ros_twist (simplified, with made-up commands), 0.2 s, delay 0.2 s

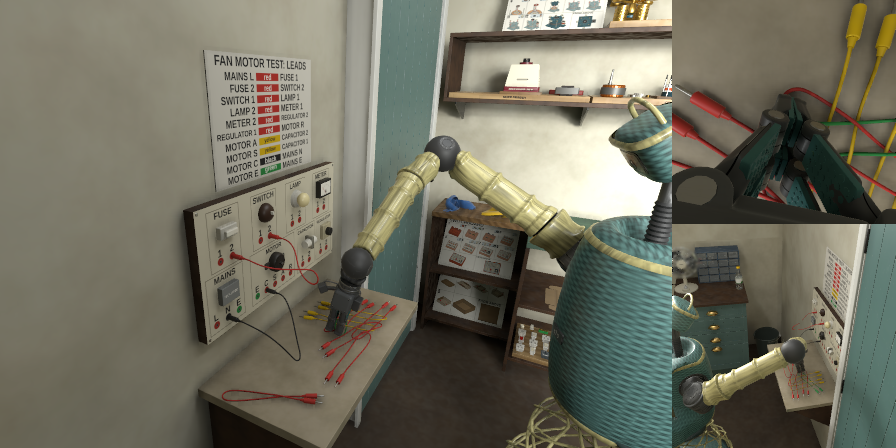R 776 -72 805, 26 -6 -96, -21 -98 0, 0. Base. Camera 617 921 1500, 15 -93 -34, -99 -17 2

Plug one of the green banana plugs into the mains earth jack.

twist: {linear: {x: -0.012, y: 0.002, z: 0.063}, angular: {x: 0.00, y: 0.01, z: -0.56}}
gripper: {position: 0.030}
cmd_vel: {linear: {x: 0.000, y: 0.000}, angular: {z: 0.00}}
